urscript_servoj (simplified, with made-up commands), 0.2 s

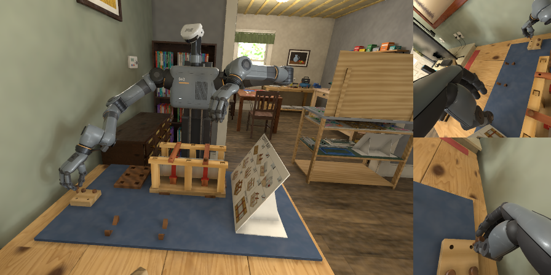R joints 26 52 -39 81 26 -57 63, 650 -406 821, -1 0 -100, 89 -46 -1, 9, tips 17 34 123, 25 60 124, 6 60 125, -13 54 121. L joints 67 86 -54 128 86 -58 27, 540 159 1124, 1 0 -100, -81 59 -1, 36, tips 17 -21 124, 26 -73 125, 6 -73 125, -15 -73 121. Torso joints 681. Base. Camera 1332 159 1322, -94 -5 -34, -7 100 5
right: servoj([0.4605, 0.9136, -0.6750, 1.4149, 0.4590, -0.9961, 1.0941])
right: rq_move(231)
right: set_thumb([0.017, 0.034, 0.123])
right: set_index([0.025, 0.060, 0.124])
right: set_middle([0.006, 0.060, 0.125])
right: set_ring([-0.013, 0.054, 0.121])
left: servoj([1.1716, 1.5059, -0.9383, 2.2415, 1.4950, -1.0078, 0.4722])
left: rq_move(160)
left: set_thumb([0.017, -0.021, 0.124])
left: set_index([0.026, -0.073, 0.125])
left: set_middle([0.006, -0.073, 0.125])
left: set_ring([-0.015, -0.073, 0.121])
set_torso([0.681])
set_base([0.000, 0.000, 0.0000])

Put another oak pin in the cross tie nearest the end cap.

right: servoj([0.4786, 0.9264, -0.6962, 1.5454, 0.4670, -1.0843, 1.1087])
right: rq_move(255)
right: set_thumb([0.019, 0.049, 0.118])
right: set_index([0.024, 0.052, 0.122])
right: set_middle([0.006, 0.053, 0.122])
right: set_ring([-0.014, 0.055, 0.121])
left: servoj([1.1692, 1.5060, -0.9398, 2.2414, 1.4925, -1.0051, 0.4718])
left: set_thumb([0.017, -0.020, 0.124])
left: set_index([0.025, -0.073, 0.125])
set_torso([0.682])
set_base([0.000, 0.000, 0.0005])
